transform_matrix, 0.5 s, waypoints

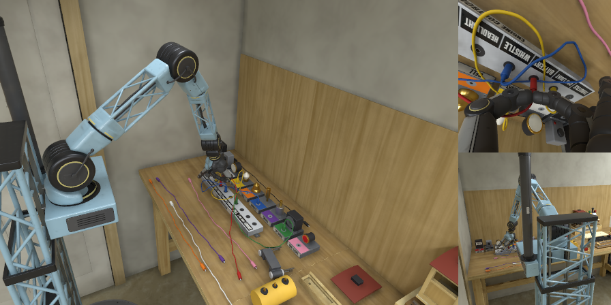R 732 235 71, 30 18 -94, -54 84 -1, 0, tips 0 -14 157, 30 116 164, 0 5 159, -30 116 164. Base. Camera 112 -981 973, 42 77 -47, 89 -46 5
matrix: -0.788 -0.541 0.295 0.732 -0.509 0.841 0.181 0.235 -0.346 -0.007 -0.938 0.071; gripper: 0.000; thumb: 0.000 -0.014 0.157; index: 0.030 0.116 0.164; middle: 0.000 0.005 0.159; ring: -0.030 0.116 0.164
base: 0.000 0.000 0.000

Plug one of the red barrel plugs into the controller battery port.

matrix: -0.793 -0.541 0.281 0.731 -0.512 0.841 0.174 0.235 -0.330 -0.006 -0.944 0.076; thumb: 0.000 -0.005 0.153; index: 0.030 0.113 0.166; middle: 0.000 -0.009 0.153; ring: -0.030 0.113 0.166
